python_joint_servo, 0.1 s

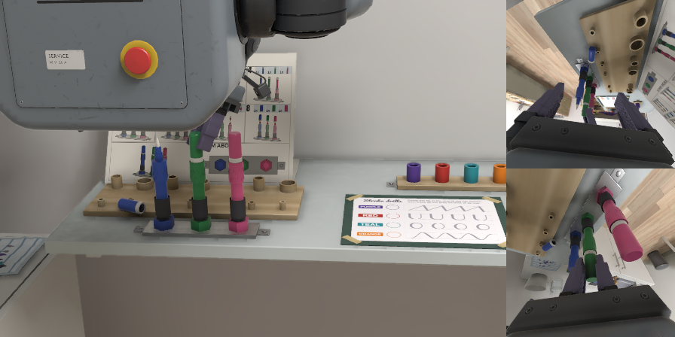R joints 91 26 -101 106 -63 20 36, 369 -8 178, -33 33 -89, -69 -73 -1, 22. L joints 93 53 -104 94 -67 38 20, 457 215 199, -27 -56 -79, 90 -43 0, 94. Torso joints 607. Base. Camera -1018 -364 621, 93 17 -33, 17 -98 -4
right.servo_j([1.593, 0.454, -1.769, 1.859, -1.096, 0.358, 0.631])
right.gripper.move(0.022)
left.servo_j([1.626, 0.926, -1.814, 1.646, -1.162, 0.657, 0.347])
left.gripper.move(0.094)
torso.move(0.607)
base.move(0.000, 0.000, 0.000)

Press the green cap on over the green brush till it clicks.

right.servo_j([1.587, 0.453, -1.773, 1.866, -1.096, 0.340, 0.634])
right.gripper.move(0.013)
left.servo_j([1.627, 0.928, -1.813, 1.649, -1.163, 0.657, 0.349])
torso.move(0.606)
